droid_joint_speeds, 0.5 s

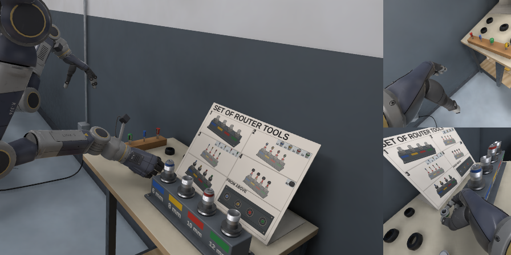R joints -12 -14 -7 90 -64 -42 145, 477 -180 52, 76 27 -59, 34 -94 0, 9, tips 14 30 124, 15 64 126, 7 44 65, -10 41 58, -21 40 52. L joints 19 15 24 120 25 -109 -41, 384 340 219, 0 0 -100, -98 19 0, 96, tips 15 12 123, 21 -106 124, 4 -106 125, -13 -107 122, -28 -104 102. Torso joints 680. Base. Camera -28 -929 529, 61 72 -34, 78 -61 11

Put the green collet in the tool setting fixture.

[0.07, -0.08, 0.05, 0.71, 0.49, -0.36, -0.69, 1.00, 0.000, 0.000, 0.000, 0.000, 0.000, 0.000, 0.000, 0.002, -0.004, 0.000, 0.001, -0.002, -0.001, 0.002, -0.002, 0.00, 0.00, 0.00, 0.00, 0.00, 0.00, 0.00, 0.00, 0.000, 0.000, 0.000, 0.000, 0.000, 0.000, 0.000, 0.000, 0.000, 0.000, 0.000, 0.000, 0.000, 0.000, 0.000, 0.000, 0.000, 0.000, 0.000]
